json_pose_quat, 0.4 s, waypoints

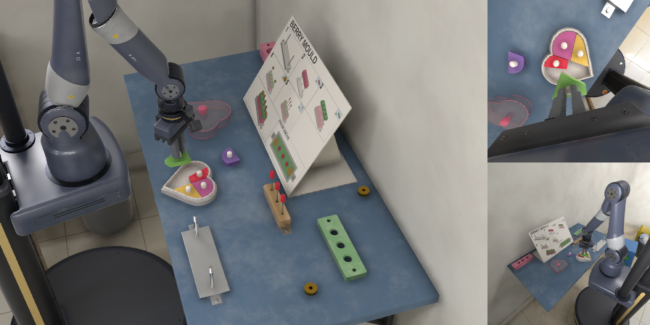R 302 -67 904, 0 1 -100, -82 -58 0, 13. Base. Camera -51 -1261 2063, 29 65 -70, 90 -43 -3
{"arm": {"position": [0.302, -0.067, 0.904], "rotation": [0.004, -0.887, 0.461, 0.003], "gripper": 0.013}, "base": [0.000, 0.000, 0.000]}

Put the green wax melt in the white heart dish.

{"arm": {"position": [0.285, -0.088, 0.862], "rotation": [-0.001, -0.919, 0.393, 0.003], "gripper": 0.000}}
